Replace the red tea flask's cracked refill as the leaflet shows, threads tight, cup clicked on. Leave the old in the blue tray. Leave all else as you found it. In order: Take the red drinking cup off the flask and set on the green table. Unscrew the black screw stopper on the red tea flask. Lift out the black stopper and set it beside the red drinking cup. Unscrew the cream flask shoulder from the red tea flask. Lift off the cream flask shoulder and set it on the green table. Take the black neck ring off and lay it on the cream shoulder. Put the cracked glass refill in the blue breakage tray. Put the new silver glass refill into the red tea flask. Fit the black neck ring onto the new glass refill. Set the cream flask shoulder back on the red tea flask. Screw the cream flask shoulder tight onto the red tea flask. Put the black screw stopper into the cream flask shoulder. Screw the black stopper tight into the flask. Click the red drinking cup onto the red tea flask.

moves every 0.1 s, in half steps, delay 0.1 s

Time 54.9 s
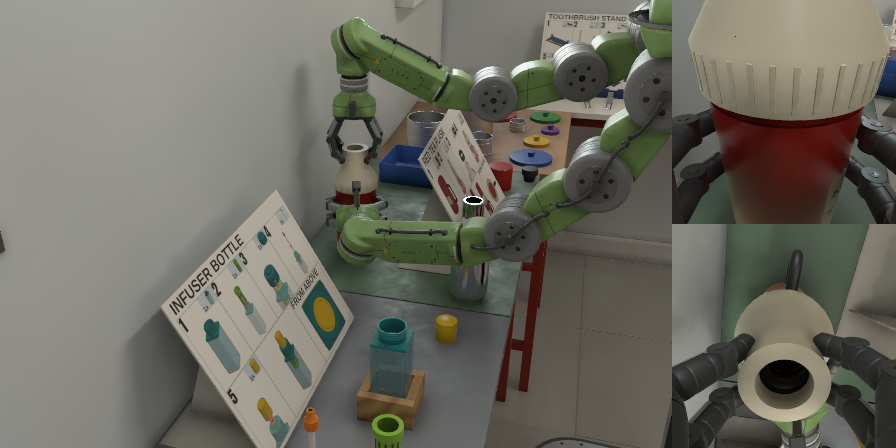C526 R508647630500600501599500489039t519473645i518528646m482528646r482473646e580611619 L508678628498518598600500502084t519551647i518451646m482451646r482550646e577646535

Rt500499500i500501500m500501500r500499500 Li502557479m502560480r502439480
Rt500499500i500501500m500501500r500499500 Li502557479m502560480r502439480
Rt500499499i500501499m500501499r500499499 Li502557479m502560480r502439480
R504498499500504500500t499495500i500505500m500505500r500494500 Li502557479m502560480r502439480
R504498499500524500500t499493501i500506500m500506500r500493500 Li502557479m502560480r502439480
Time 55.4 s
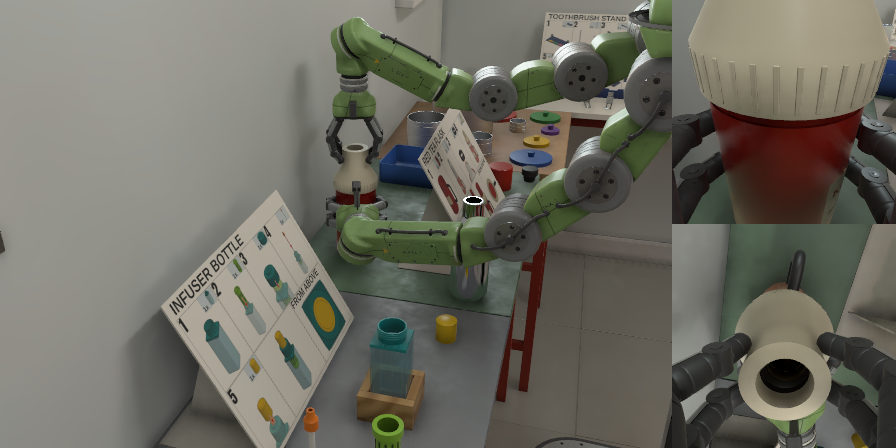C526 R508647630500600501600500492046t520470645i518532646m482532646r482470646e580611619 L508678628498518598600500502084t519551647i518451646m482451646r482550646e577646535

R504498499500550500500 Li502557479m502560480r502439480
R504498499500580500500i500502500m500502500 Li502557479m502560480r502439480
R506498501500604500500r500499500e498502501 Li502557479m502560480r502439480e494494502
R506498501500614500500 Li502557479m502560480r502439480
R504498499500616500500 Li502557479m502560480r502439480
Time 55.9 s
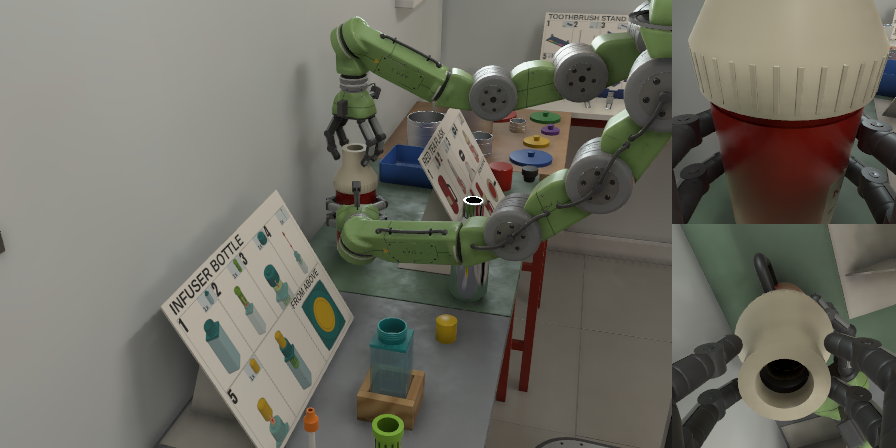C526 R508647630500600500574500432057t519463646i518536646m482536646r482463646e580610619 L508678628498518598600500502084t519551647i518451646m482451646r482550646e577646535

R504498499500618500500 Li502557479m502560480r502439480
R504498499500618500500 Li502557479m502560480r502439480
R504498499500618500500 Li502557479m502560480r502439480
R504498499500616500500 Li502557479m502560480r502439480
R504498499500616500500e502492499 Li502557479m502560480r502439480
